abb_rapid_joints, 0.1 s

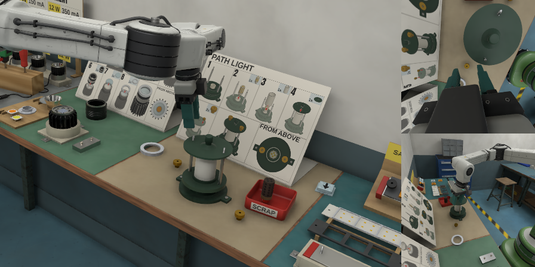R joints 79 88 -98 91 -101 76 -89, 776 -295 1025, 12 -13 -98, -97 -22 -9, 42. Torso joints 522. Camera -275 -771 1552, 83 35 -44, 43 -90 10
MoveAbsJ [79.1,88.0,-98.3,90.5,-101.3,76.3,-88.9], vmax, fine, tool0;
g_MoveTo 42.4;
Set_torso [521.6];

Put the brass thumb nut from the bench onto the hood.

MoveAbsJ [76.5,85.6,-98.8,87.6,-101.0,76.8,-80.5], vmax, fine, tool0;
